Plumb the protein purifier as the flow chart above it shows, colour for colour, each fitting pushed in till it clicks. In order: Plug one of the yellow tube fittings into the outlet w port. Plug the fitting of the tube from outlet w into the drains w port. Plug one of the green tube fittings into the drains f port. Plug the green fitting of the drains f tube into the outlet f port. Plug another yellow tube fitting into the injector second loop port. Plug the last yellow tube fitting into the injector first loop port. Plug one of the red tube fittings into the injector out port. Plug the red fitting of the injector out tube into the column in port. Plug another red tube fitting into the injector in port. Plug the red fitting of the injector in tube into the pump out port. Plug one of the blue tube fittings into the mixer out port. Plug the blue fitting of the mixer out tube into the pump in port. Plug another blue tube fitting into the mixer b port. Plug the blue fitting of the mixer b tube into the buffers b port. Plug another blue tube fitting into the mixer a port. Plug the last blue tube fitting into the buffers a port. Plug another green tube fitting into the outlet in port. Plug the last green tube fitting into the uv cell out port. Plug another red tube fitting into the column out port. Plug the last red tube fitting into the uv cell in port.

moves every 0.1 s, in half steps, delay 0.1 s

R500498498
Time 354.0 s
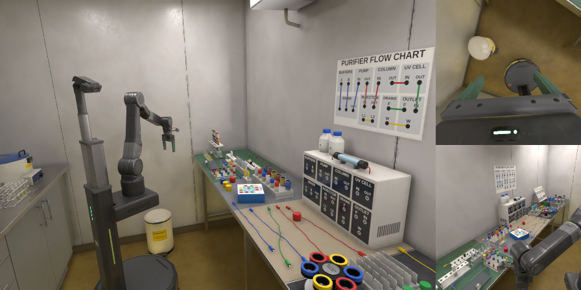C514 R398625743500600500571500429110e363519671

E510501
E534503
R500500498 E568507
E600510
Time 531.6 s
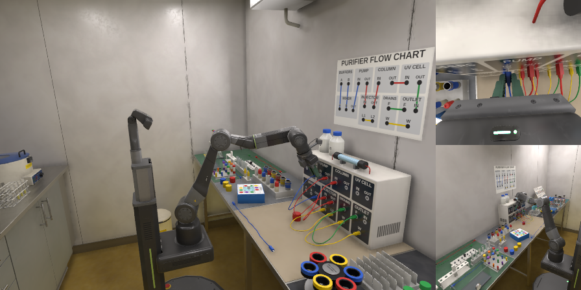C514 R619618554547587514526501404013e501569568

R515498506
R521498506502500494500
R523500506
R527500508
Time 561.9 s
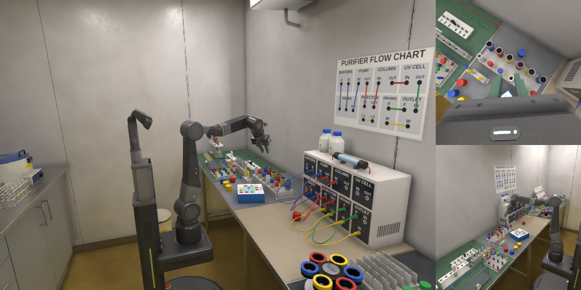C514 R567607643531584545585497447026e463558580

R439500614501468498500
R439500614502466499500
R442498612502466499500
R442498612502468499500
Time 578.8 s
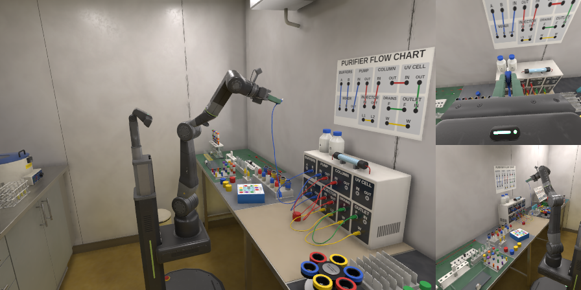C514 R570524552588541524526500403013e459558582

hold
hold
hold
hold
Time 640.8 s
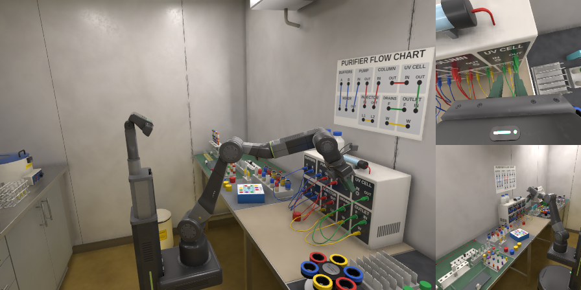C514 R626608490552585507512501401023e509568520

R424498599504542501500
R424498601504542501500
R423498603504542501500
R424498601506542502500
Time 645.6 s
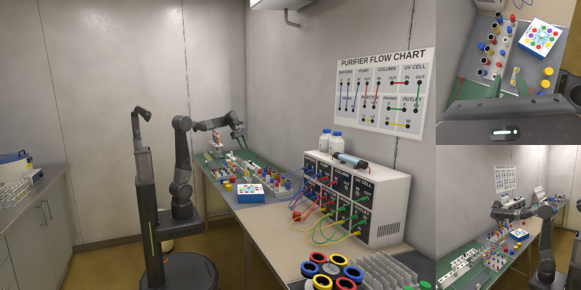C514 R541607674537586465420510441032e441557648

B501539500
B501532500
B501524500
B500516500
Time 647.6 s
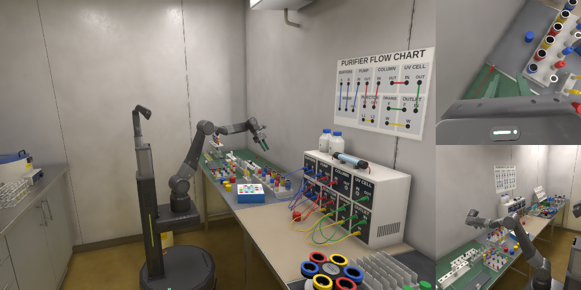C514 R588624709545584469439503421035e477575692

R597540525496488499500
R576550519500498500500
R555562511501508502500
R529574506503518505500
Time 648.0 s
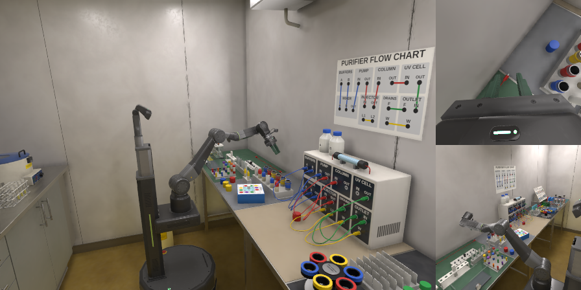C514 R609634714547583470445501416035e495592700

R512582503505524505500
R502572501505522505500
R498558499503516503500
R498536499501508502500
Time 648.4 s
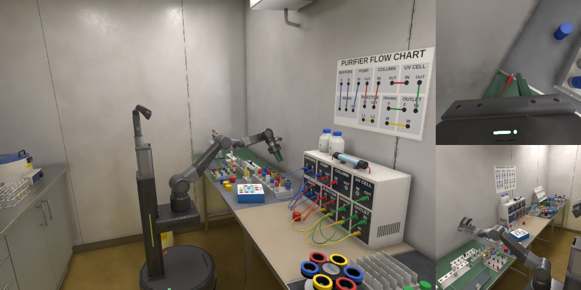C514 R613650715538586466433500425035e504604704

R498516499502502501500
hold
hold
hold
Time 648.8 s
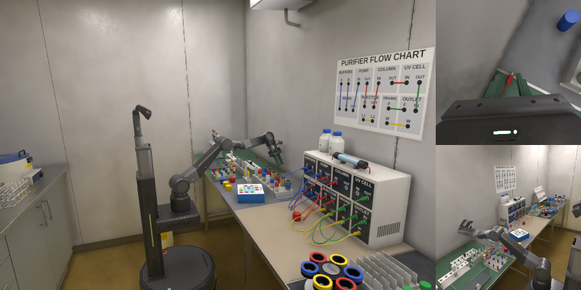C514 R613656716536587466431500428035e505606705

R498500499
hold
R496500499
R496498499
hold
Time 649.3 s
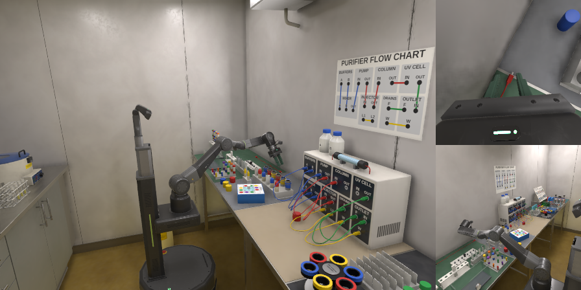C514 R613656716536587466431500428035e505606705

hold
R498498499
R498500499
R499512498500502500500
R497526497
R497540495
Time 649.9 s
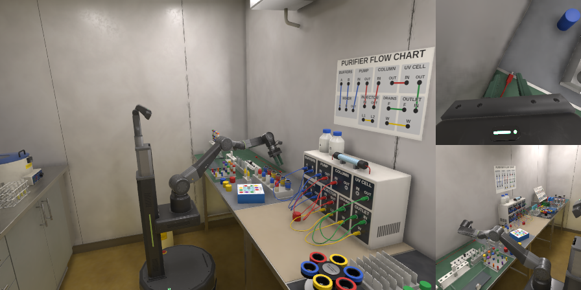C514 R613657716536587465430500428035e505606705

R499546496
R499542496
R499534498
R499520498
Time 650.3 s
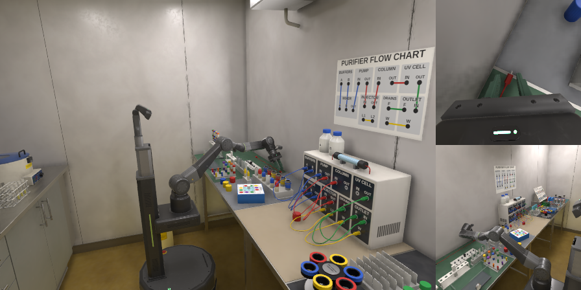C514 R613666715536587465430500428035e506606705

R499510498
hold
hold
R498498499500500500465
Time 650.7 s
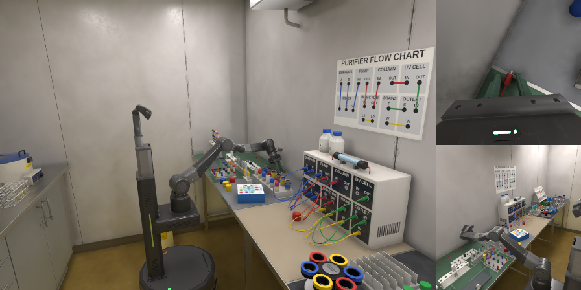C514 R613669715536587465430500428035e506607705

hold
hold
hold
hold
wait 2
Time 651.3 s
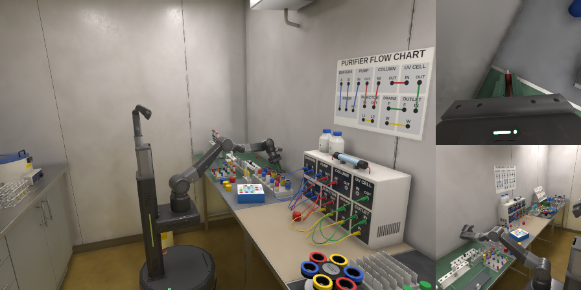C514 R613669715536587465430500428013e506607705

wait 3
R499502498500500500510
R499502498500500500505
R496504501
R493504504
R492504506
hold
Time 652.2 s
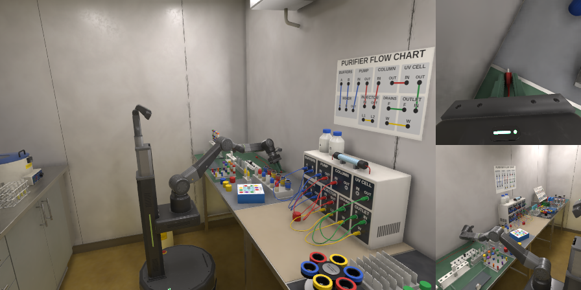C514 R613670715536587465430500428018e506607705

hold
R498500501500500500482
hold
R498502499
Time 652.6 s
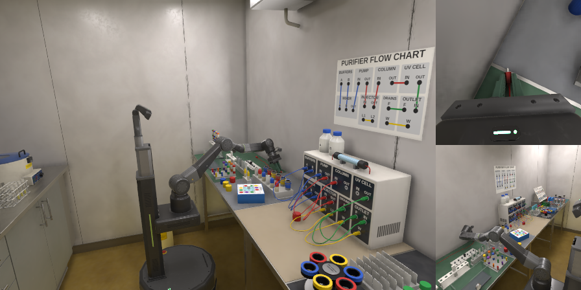C514 R612670716536586465430500429013e506607706

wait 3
R499488498
R499472498
R498446499
R496428499499496498500
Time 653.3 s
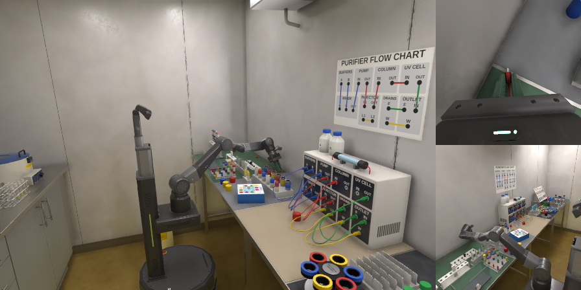C514 R612664716536587465430500428013e505606705

R496412499497488497500
R498402499495480495500
R498394501493470490500
R496390505490462485500
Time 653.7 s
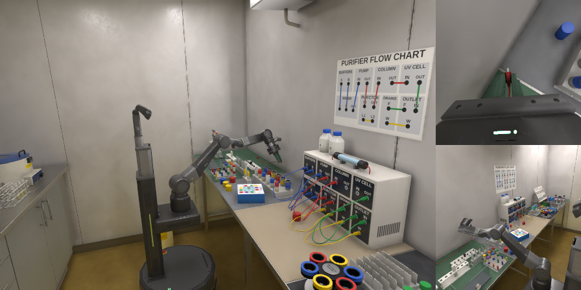C514 R612644716544584468441500419013e500598703

R493384517489458480500
R489384530488458476500
R488384542488460470500
R486384550489462464500
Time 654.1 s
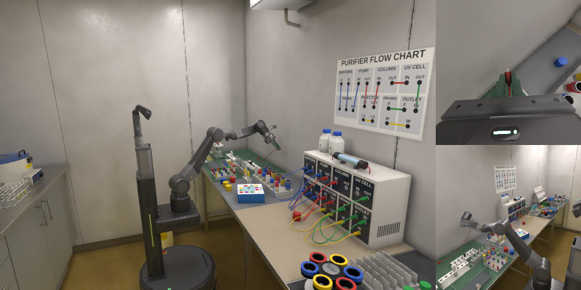C514 R611622721564573476465500406013e491587700

R485384554492464462500
R484382556492464462500
R485384554496464462500
R485384554498462462500
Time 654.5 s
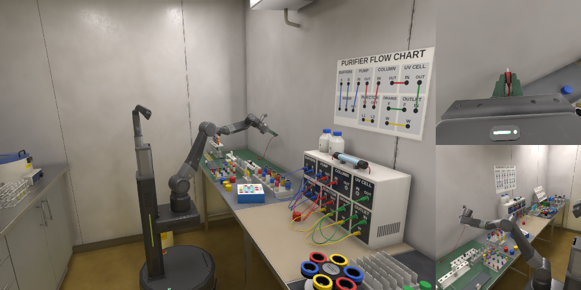C514 R608598733585551493492500400013e478577697

R483382553502464463500
R486382550504466464500
R489380540505472466500
R492376529506478471500
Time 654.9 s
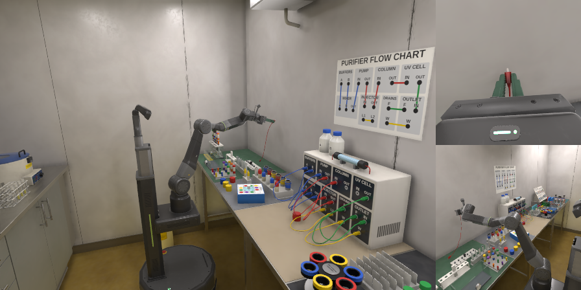C514 R605573744595527517517500402013e470571693

R493372519505486476500
R492372506504494480500
R484382498504498487500
R471396492502500492500
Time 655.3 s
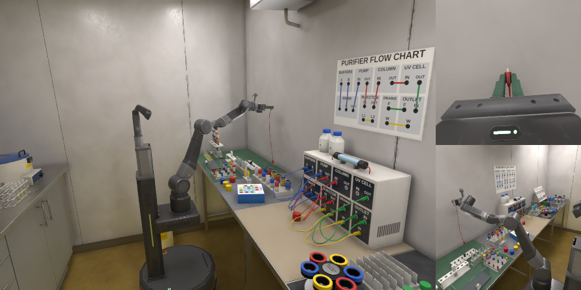C514 R603543748596510526526500403013e471572694

R442418484499500502500
R415442478497500510500
R390462469497500518500
R381478466495500526500
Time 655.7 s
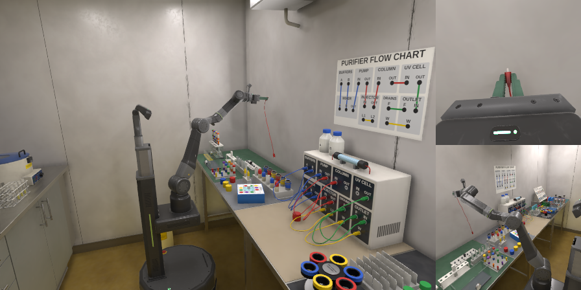C514 R586530744595516526526500403013e461566690

R375484465492500527500
R374486467492500527500
R374486467494500527500
R377486463494500527500
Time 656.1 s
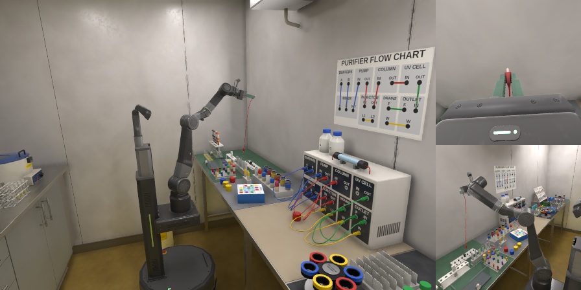C514 R563527737591532525526500403013e448561683

R391488452493500523500
R411488439494500521500
R442492417496500515500
R473496399497502510500
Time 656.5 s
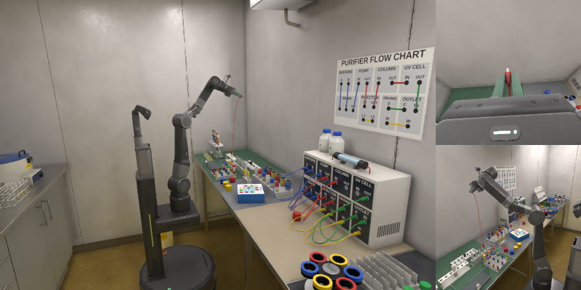C514 R541524726585548523527500404013e437558674

R494498382498502506500
R507498373499500504500
R512498368
R512498368499502502500
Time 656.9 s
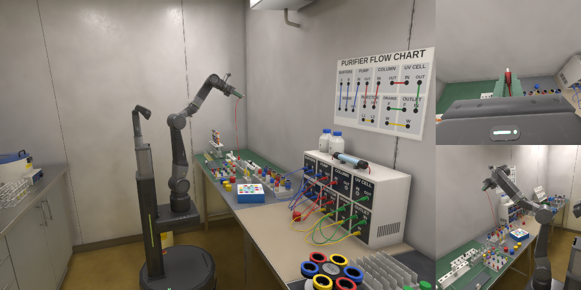C514 R541524700583551523527500404013e430557664

R512500370499502502500
R513500373
R514498371499500502500
R514498371
